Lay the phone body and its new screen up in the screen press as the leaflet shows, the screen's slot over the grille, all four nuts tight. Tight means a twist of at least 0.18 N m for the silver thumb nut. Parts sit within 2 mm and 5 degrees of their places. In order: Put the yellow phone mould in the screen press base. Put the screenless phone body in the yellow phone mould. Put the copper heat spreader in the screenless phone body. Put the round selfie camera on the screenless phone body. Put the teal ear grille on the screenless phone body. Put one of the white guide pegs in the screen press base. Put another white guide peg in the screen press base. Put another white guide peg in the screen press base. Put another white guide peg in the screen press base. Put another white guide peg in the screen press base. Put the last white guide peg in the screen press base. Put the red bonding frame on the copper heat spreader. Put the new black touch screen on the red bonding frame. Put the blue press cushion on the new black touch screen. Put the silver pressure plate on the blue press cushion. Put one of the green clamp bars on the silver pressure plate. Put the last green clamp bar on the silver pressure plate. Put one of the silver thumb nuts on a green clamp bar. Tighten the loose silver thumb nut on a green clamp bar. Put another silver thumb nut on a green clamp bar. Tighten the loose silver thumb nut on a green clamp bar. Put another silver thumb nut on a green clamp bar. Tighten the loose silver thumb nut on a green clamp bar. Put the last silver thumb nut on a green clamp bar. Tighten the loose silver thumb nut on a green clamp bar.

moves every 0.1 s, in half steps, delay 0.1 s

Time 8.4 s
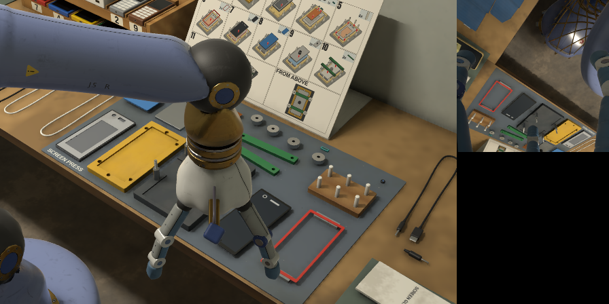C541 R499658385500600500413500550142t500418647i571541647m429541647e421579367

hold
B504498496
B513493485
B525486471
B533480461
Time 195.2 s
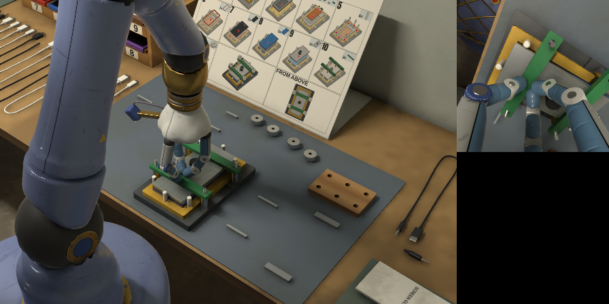C541 R485704469497600496563505578004t500482647i505503646m495503646e468582419

hold
Rt500514493i484490488m517490488
Rt500507496i495497494m505497494
Rt500499499i509505499m491505499
Rt500496500i513508501m486508501
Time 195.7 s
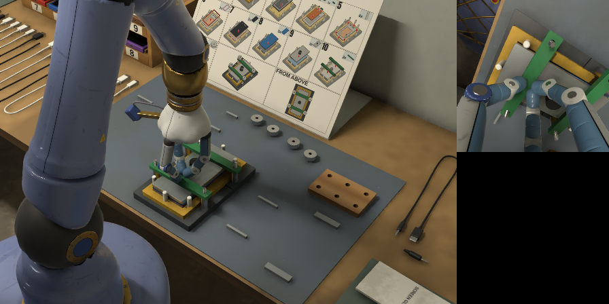C541 R485704469497600496563505578005t500482647i506503645m495503646e468582419

Rt500495501
Rt500497501i507504502
hold
Rm499500500
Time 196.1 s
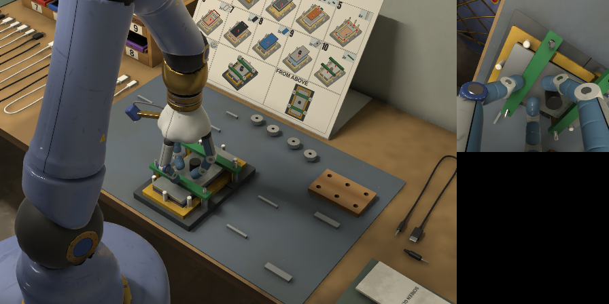C541 R485704470497600496563505578025t500478647i517510646m483510646e468582419

R500492500
R500478500
R500470500
R499470499
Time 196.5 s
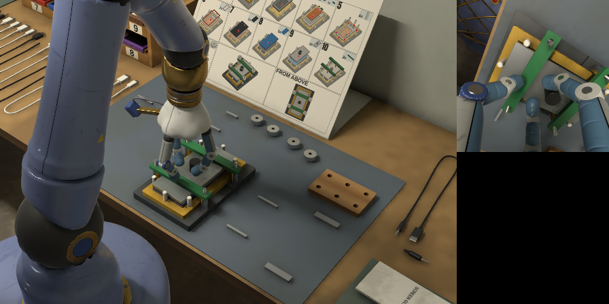C541 R485702470497600496563505578028t500478647i518511647m481511647e467582418

R501478499
R501490499
hold
hold
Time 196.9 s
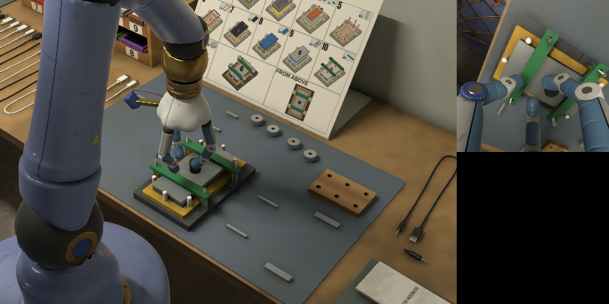C541 R485697469497600496563505578028t500478647i518511647m481511647e464581415

R507488507500492500500t500495500i505503500m496503500
R516480518500480500500
R537486539503460500500i504502500
R555498558504438502500m498501500e557524532
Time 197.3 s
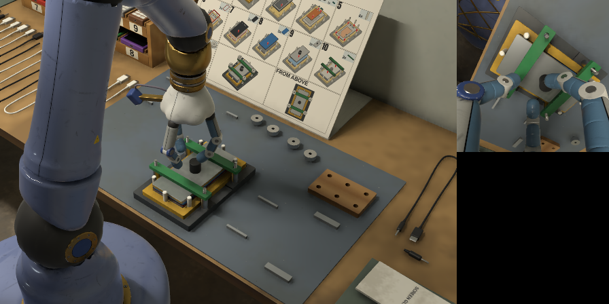C541 R488695472497600496555505584036t500473647i522513647m478513647e465581415

R568506573504422502500
R577510579506416500500
R576512582504412499500
R578514583504412499500
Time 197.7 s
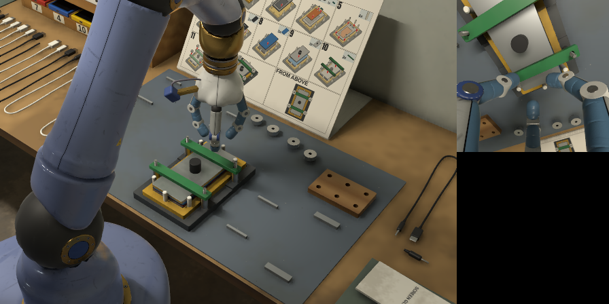C541 R502696487498600497502503600038t500473647i523513647m477514647e478587424

R578514583504412499500
R579514582506412497500
R575516580506412497500
R571522576506418497500
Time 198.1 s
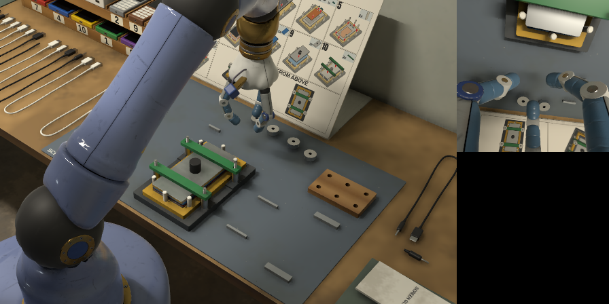C541 R519699504499600498442501581038t500473647i523513647m477514647e494601434

R556536560503436497500
R538548541503456497500
R518544522503476497500
R508532509
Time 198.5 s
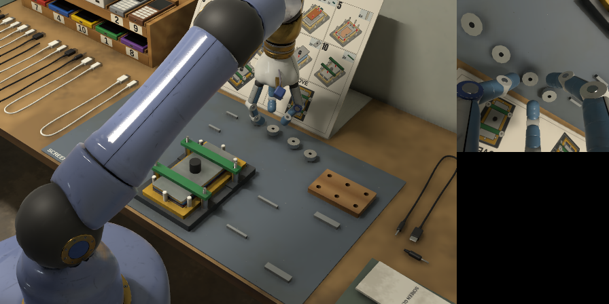C541 R530707515500600499414500550038t500473647i523513647m477514647e503617443

R501516501
R500506500501500499500
hold
hold
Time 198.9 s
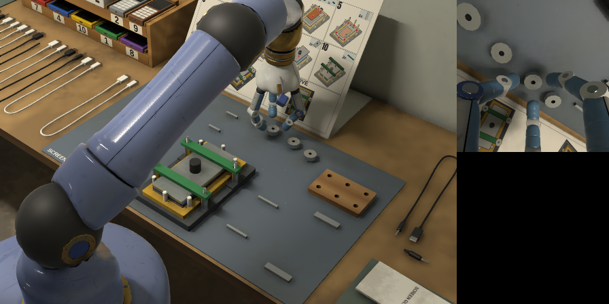C541 R530710515500600500413501549038t500473647i523513647m477514647e503619444

R500510500t500506500i496497500m504497500
R499522499
R499526499t500506500i495497500m505497500
R500520500t500506500i495498500m505497500
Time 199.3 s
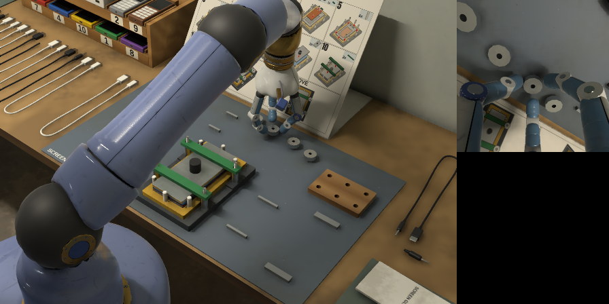C541 R530713515501600500413501549030t500478647i520511647m480511647e504620444

R500510500t500506500i495498500m505498500
Rt500506500i495497500m505497500
Rt500502499i497498499m503499499
Rt500506497i492495496m508495496
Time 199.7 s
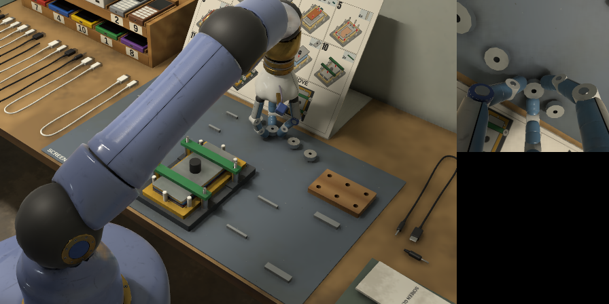C541 R530715515501600500413501549022t500483648i517510648m483510648e504621445

Rt500510494i487493492m513493492
Rt500512494i486492492m514492492
Rt500511495
hold
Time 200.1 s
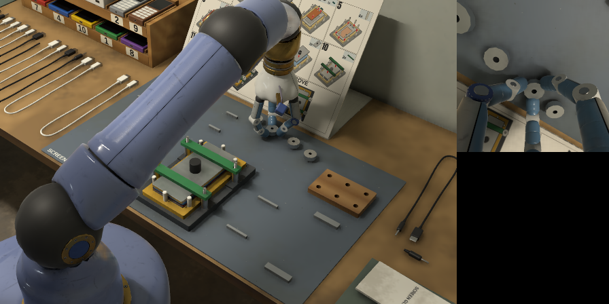C541 R530715515501600500413501549019t500484646i516509646m484509646e504621445

R500498500
R500486500m513493493
R497470497500496500500
R485452492500484500500
R471444486500468500500
